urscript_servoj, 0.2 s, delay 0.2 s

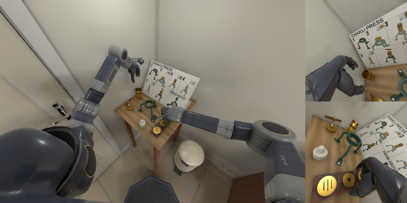R joints 10 74 -101 85 41 -56 62, 498 83 63, 0 0 -100, 86 50 0, 38, tips 15 10 125, 15 84 125, 6 43 74, -10 40 66, -22 39 59. L joints 42 69 -45 72 42 -85 12, 638 340 248, 0 0 -100, -100 -8 0, 59, tips 15 -10 124, 24 -84 125, 7 -84 125, -10 -40 66, -21 -39 60. Torso joints 590. Base. Camera 110 28 651, 64 23 -73, 33 -94 0
servoj([0.1731, 1.2860, -1.7684, 1.4783, 0.7196, -0.9743, 1.0736]) # right
rq_move(153) # right
set_thumb([0.015, 0.010, 0.125]) # right
set_index([0.015, 0.084, 0.125]) # right
set_middle([0.006, 0.043, 0.074]) # right
set_ring([-0.010, 0.040, 0.066]) # right
set_little([-0.022, 0.039, 0.059]) # right
servoj([0.7252, 1.2085, -0.7806, 1.2508, 0.7289, -1.4840, 0.2144]) # left
rq_move(100) # left
set_thumb([0.015, -0.010, 0.124]) # left
set_index([0.024, -0.084, 0.125]) # left
set_middle([0.007, -0.084, 0.125]) # left
set_ring([-0.010, -0.040, 0.066]) # left
set_little([-0.021, -0.039, 0.060]) # left
set_torso([0.590])
set_base([0.000, 0.000, 0.0000])

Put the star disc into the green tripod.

servoj([0.1609, 1.2193, -1.8140, 1.4173, 0.6485, -0.9101, 1.1003]) # right
rq_move(173) # right
set_thumb([0.015, 0.015, 0.125]) # right
set_index([0.015, 0.079, 0.125]) # right
set_middle([0.006, 0.044, 0.074]) # right
set_little([-0.021, 0.039, 0.059]) # right
set_base([0.000, 0.000, 0.0001])
